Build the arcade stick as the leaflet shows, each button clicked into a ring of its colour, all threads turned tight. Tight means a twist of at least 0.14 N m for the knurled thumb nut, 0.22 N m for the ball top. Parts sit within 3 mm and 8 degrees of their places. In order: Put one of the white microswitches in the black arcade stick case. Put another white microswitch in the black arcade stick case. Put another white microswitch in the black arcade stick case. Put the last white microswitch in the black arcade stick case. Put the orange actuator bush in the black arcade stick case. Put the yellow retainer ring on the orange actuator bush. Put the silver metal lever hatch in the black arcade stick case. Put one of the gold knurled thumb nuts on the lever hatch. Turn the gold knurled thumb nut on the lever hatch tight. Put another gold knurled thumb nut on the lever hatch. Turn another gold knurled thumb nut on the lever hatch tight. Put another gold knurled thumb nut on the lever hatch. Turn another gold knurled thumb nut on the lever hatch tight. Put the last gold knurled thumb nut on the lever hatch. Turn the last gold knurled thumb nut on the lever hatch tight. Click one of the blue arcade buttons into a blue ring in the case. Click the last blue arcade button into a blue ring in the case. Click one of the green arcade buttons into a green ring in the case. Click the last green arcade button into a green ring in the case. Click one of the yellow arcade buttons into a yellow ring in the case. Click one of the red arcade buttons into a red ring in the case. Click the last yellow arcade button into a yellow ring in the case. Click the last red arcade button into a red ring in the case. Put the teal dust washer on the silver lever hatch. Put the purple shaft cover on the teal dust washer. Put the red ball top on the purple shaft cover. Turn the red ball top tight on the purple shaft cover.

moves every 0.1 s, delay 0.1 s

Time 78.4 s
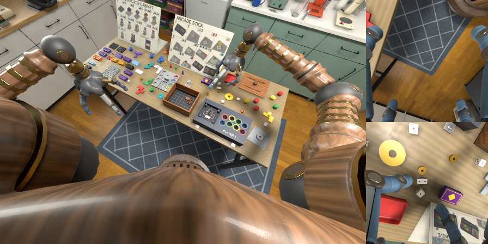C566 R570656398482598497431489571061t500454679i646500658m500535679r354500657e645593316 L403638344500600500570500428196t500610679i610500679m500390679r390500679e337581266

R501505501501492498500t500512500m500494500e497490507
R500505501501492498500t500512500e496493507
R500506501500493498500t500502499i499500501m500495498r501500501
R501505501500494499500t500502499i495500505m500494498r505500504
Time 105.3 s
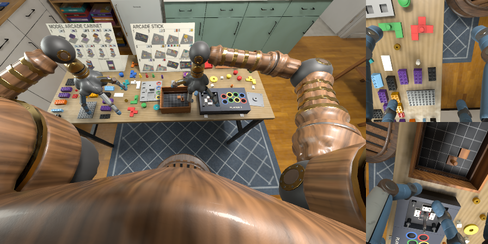C566 R519651360500600500547500588033t500474679i646500658m500526679r354500657e620585339 L400637346500600500570500428196t500610679i610500679m500390679r390500679e335581269

hold
hold
hold
hold
R503491502
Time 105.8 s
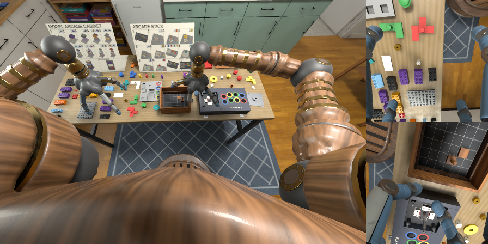C566 R519651360500600500547500588033t500474679i646500658m500526679r354500657e620585338 L400637346500600500570500428196t500610679i610500679m500390679r390500679e335581269

R508482504
R520486509500498500500
R534496513500496500500e528490484
R546503518499495500500e535493477
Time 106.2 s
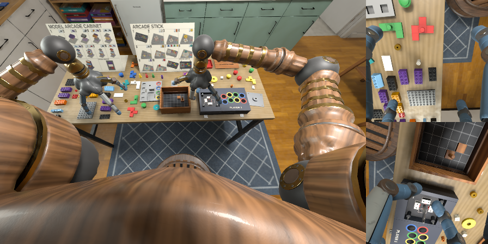C566 R525645363500600500545500589033t500474679i646500658m500526679r354500657e627582335 L400638346500600500570500428196t500610679i610500679m500390679r390500679e335581269

R554508521499495500500e538495472
R558510522500494500500e539497468
R560510523500494500500e537496467
R560510523500494499500e532495469
